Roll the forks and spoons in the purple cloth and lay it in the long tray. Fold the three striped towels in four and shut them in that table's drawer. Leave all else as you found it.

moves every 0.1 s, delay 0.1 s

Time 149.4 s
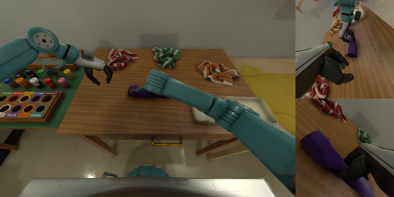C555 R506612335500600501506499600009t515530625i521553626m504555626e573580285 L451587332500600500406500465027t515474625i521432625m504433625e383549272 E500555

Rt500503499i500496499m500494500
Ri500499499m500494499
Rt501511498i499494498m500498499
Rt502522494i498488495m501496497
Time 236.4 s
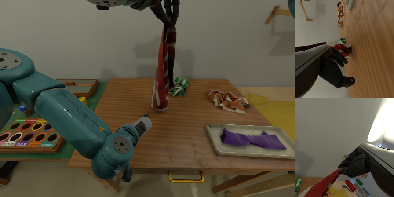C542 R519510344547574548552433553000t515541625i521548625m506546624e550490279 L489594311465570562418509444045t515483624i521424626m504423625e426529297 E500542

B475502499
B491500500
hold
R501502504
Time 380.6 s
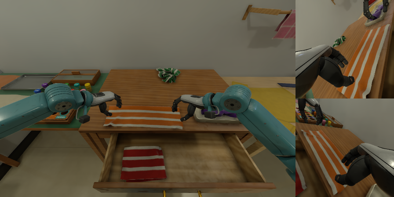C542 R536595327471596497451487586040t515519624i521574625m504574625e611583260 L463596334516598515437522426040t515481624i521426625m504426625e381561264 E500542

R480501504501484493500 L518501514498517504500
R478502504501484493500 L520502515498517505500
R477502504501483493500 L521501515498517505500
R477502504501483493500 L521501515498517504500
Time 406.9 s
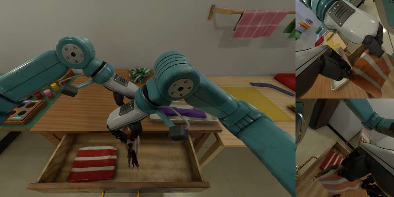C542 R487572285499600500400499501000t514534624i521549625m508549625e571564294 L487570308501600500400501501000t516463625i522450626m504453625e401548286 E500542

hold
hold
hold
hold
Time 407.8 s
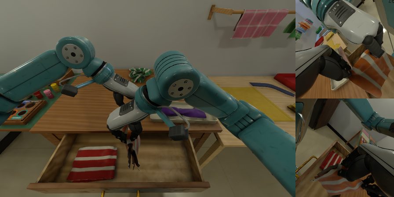C542 R487572285499600500400499501000t514534624i521549625m508549625e571564294 L487570308501600500400501501000t516463625i522450626m504453625e401548286 E500542

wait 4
R499504499 L499504499
R498510499 L498510499
R496516499 L496516498
R495519498 L495519498
R494521498 L494521498
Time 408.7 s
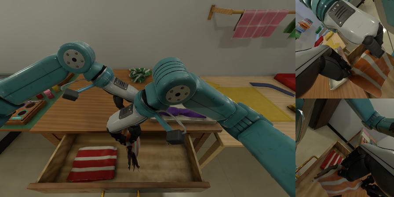C542 R486576284499600500400499501000t514534624i521549625m508549625e571566293 L486574308501600500400501501000t516463625i522450626m504453625e399550285 E500542

R494521498 L494521498
R494522499 L494522499
R494521499 L493522500
R494521500 L494522500
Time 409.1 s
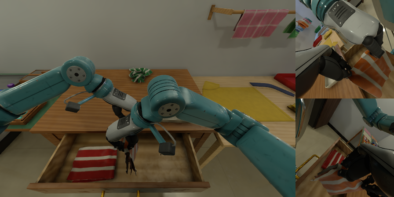C542 R483585284499600500400499501000t514534624i521549625m508549625e570571290 L483583307501600500400501501000t516463625i522450626m504453625e396555282 E500542

R494521499 L494520499
R495516499 L495516499
R497510499 L496511500
R498505500
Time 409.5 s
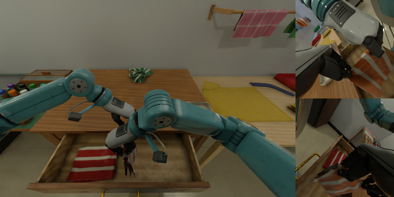C542 R481593283499600500400499501000t514534624i521549625m508549625e570576288 L481591307501600500400501501000t516463625i522450626m504453625e394558279 E500542

hold
L500500500
hold
hold
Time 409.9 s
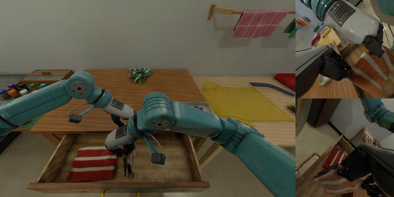C542 R480595283499600500400499501000t514534624i521549625m508549625e570576288 L480593307501600500400501501000t516463625i522450626m504453625e394559278 E500542

hold
hold
hold
hold
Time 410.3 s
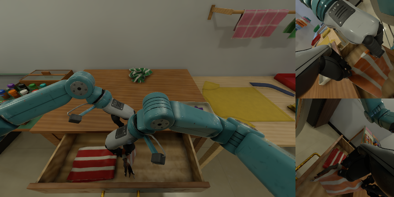C542 R480595283499600500400499501000t514534624i521549625m508549625e570576288 L480593307501600500400501501000t516463625i522450626m504453625e394559278 E500542

R504502500 L504502500
R509504500 L508504500
R515507500 L514507499
R518509500 L518510500
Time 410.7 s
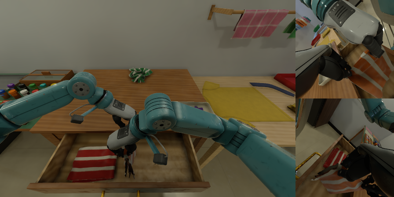C542 R482596283499600500400499501000t514534624i521549625m508549625e572577287 L482593307501600500400501501000t516463625i522450626m504453625e395560279 E500542

R519511500 L520511500
R519511500 L520511500
R519511500 L519511500e513503508
R519511500 L519511500
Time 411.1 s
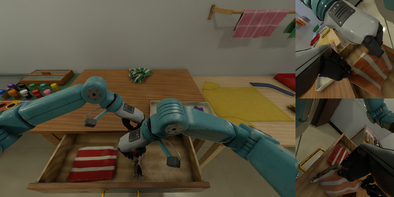C542 R490600283499600500400499501000t514534624i521549625m508549625e581579284 L490598307501600500400501501000t516463625i522450626m504453625e401563282 E500542

R519512500 L519511500
R519512500 L519512499
R519512500 L519512500
R519512500 L518512500
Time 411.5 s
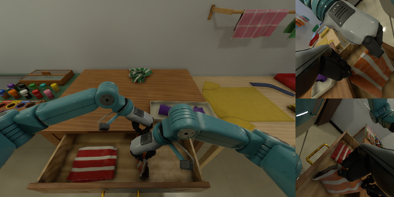C542 R498605283499600500400499501000t514534624i521549625m508549625e589581279 L498603306501600500400501501000t516463625i522450626m504453625e407564285 E500542

R519513500 L518513500
R518513500500500499500 L518514500
R517514500 L517514500500500499500
R516514500500500499500 L516514500
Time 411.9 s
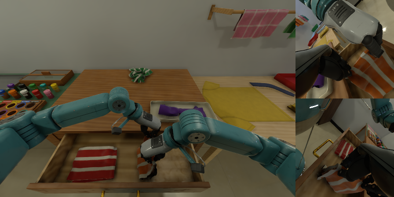C542 R506610283499600500400499501000t514534624i521549625m508549625e598582274 L506608307501600500400501501000t516463625i522450626m504454625e414568287 E500542

R516515500500500499500 L516514500501500499500
R517515500500500499500 L517514500501499498500
R517516500500500499500 L516515500
R516516500500500499500 L516516499500500499500
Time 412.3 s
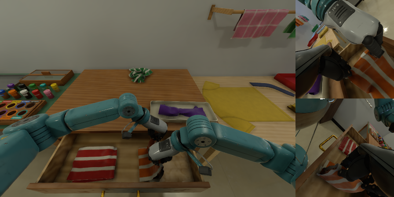C542 R513616283501600500400501501000t514534624i521549625m508549625e604582268 L513614307503600500400503500000t516463625i522450626m504454625e419572288 E500542

R515516500500500498500 L516516500
R515516500 L515516500500500499500
R515516500500500499500 L515516500500500498500
R515516500500500499500 L515516499500500498500
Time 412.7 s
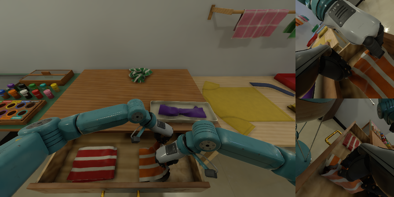C542 R519623283502600500400502501000t514534624i521549625m508549625e610582263 L519621306504600500400504500000t516463625i522450626m504454625e426575288 E500542

R515516500500500498500 L515516500500500498500
R515516500500500498500 L514517500500500498500
R515516500500500498500 L514517500501500498500
R514516500500500498500 L514517500501500498500
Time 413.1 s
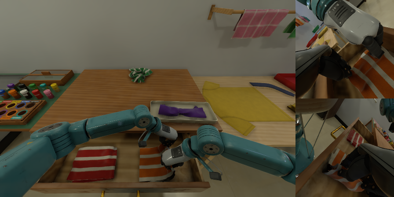C542 R526630283505600500400505501000t514534624i521549625m508549625e614581258 L526628306506600499400506501000t516463625i522450626m504454625e431579286 E500542

R514516500 L514517500500500498500
R514516500500500498500 L514517500500500498500
R513516499 L513518500
R513516500 L513518500500500499500
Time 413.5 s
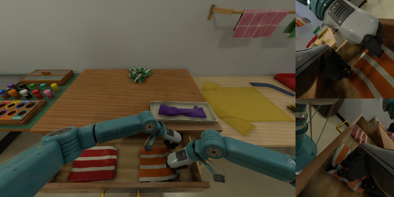C542 R532637283507600500400507501000t514534624i521549625m508549625e616580255 L532635306509600500400509501000t516463625i522450626m504454625e437583284 E500542

R513516500500500499500 L513518500500500499500
R513516500500500498500 L512517499501500498500
R510512500 L510513500
R506508500 L506509500
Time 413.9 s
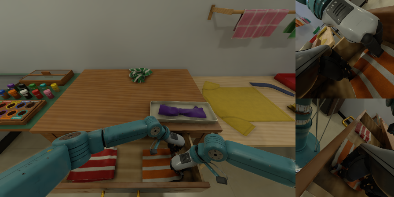C542 R537644283509600500400509501000t514534624i521549625m508549625e618580252 L537643306511599500401511501000t516463625i522450626m504454625e443586282 E500542

R503504500 L503504500
hold
hold
hold
Rt504528489i498483491m497492495 Lt503471487i497518491m501508495
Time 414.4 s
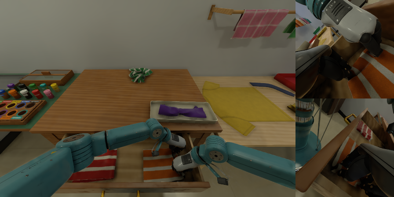C542 R539646283509600500400509501000t514534624i521549625m508549625e619580251 L539645306511599500401511501000t516463625i522450626m504454625e445587281 E500542

Rt502516495i499495497m497500498 Lt501484494i499505498m501498498
R500499500500500499500t501501499i500510500m498511500 L500500500500500499500t500499498i499493499m500490499
Rt501495501i500511500m500515501 Lt499506500i499488501m501486501
R500499500500500499500t501493501i500514500m500514501 L501500500t499508500i499486500m501486500
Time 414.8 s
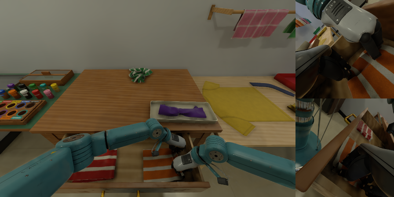C542 R539646283510600500400510501002t514536623i521553625m504553625e619580251 L539645306512599500401512501000t516462624i522447626m504449625e445587281 E500542

Ri500509500m500507500 L501500500500500499500i500492500m501492501e499498502
Rt500498500i500504500m500501500 Lt500502500i500499499m500497500e499498502
hold
Lm500501500
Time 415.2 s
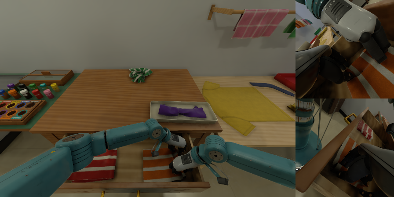C542 R539645283511599500401511501021t515529624i521565625m504565625e619580251 L539645306513599500401513501018t515469624i521436625m504437625e445587282 E500542

Ri500499500
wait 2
R502496500500500496500 L502496500499500496500
R504492500500500493500 L504492500499500493500
R504485500500500492500 L504486501500500492500
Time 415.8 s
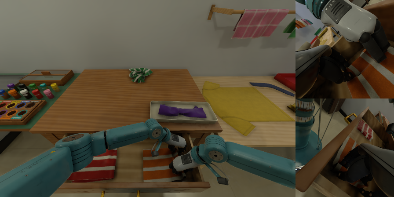C542 R540645283513599500401513501020t515529624i521564625m504564625e618580252 L540644306515599500401515501017t515469624i521437625m504438625e444587281 E500542

R503480500500500493500 L503480500500500493500
R501476500500500497500 L501476500500500497500
R499475501500500501500 L499474501500499502500
R497475501500500504500 L497474501500500505500
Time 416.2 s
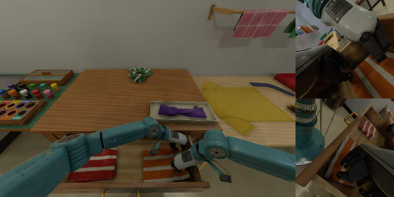C542 R541637283521598500402521501020t515529624i521564625m504564625e618578254 L541637306524597500403524501017t515469624i521437625m504438625e441587282 E500542

R496475501500500506500 L496475501500500506500
R495475501500500507500 L495475501500500506500
R495475501500500506500 L495475501500500506500
R495475502500500506500 L494475501500500506500
